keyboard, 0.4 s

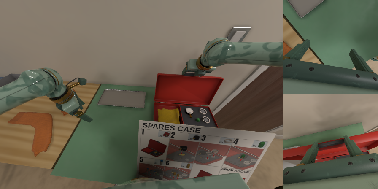R 276 315 446, 6 81 58, 100 0 -10, 70. L -276 396 249, 13 98 11, 63 0 -78, 110. Base. Head -5 48. Camera 1359, 0 74 67, 100 0 0

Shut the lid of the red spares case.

R> a6 r4 s68 k9 j1 x2
